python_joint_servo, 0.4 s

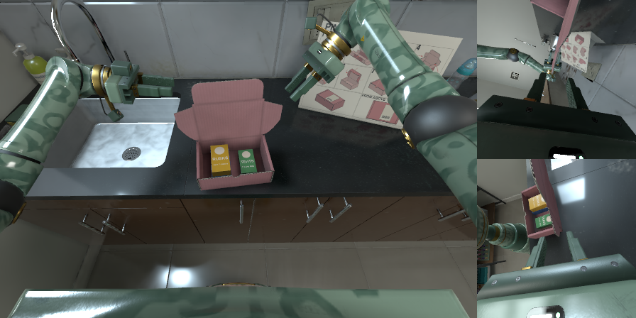R joints 77 17 -40 44 132 -130 -23, 592 -149 1071, -18 60 -78, 98 10 -15, 40. L joints 50 37 -29 75 149 -88 142, 556 174 1112, 11 -98 -17, 98 13 -14, 40. Torso joints 379. Base. Head 0 54. Camera 126 0 1405, 58 0 -81, 0 -100 0
right.servo_j([1.338, 0.305, -0.706, 0.769, 2.309, -2.269, -0.407])
right.gripper.move(0.040)
left.servo_j([0.870, 0.651, -0.502, 1.316, 2.595, -1.543, 2.485])
left.gripper.move(0.040)
torso.move(0.379)
base.move(0.000, 0.000, 0.000)
head.move(0.000, 0.948)

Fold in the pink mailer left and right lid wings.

right.servo_j([1.343, 0.298, -0.707, 0.761, 2.297, -2.270, -0.420])
left.servo_j([0.871, 0.649, -0.503, 1.315, 2.593, -1.542, 2.485])
head.move(-0.001, 0.948)
